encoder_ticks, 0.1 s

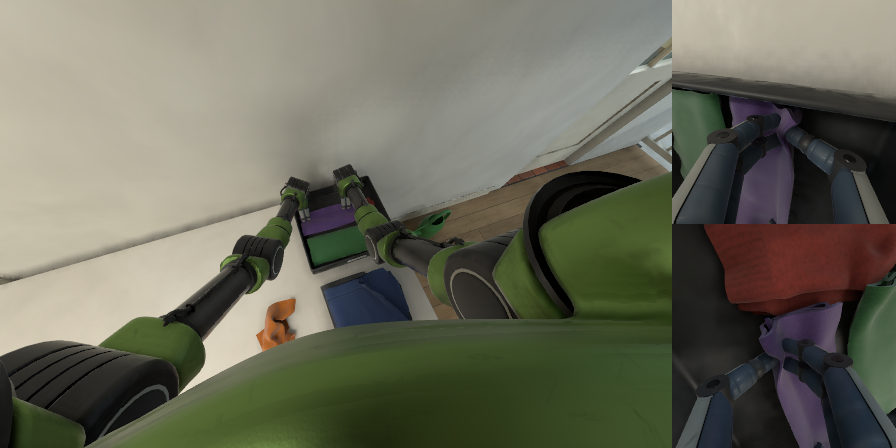R joints -4 25 53 -10 -54 -166, 604 -202 41, -27 -2 -96, -95 14 27, 2, tips 0 -14 143, 12 5 147, -12 4 147. L joints -24 34 36 -14 -50 -146, 595 -7 41, -28 -2 -96, 96 5 -28, 2, tips 0 10 143, 12 -11 147, -12 -7 147. Torso joints 771. Base. Camera 95 -17 955, 42 -11 -90, -26 -97 0
2005,2328,2649,1940,1431,164,2,0,-14,143,12,5,147,-12,4,147,1774,2439,2463,1893,1481,390,2,0,10,143,12,-11,147,-12,-7,147,771,0,0,2048

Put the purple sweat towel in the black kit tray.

2005,2331,2644,1939,1433,165,0,0,3,135,12,-13,137,-12,-14,137,1773,2443,2456,1892,1484,391,0,0,-8,134,12,7,138,-12,11,138,771,0,0,2048
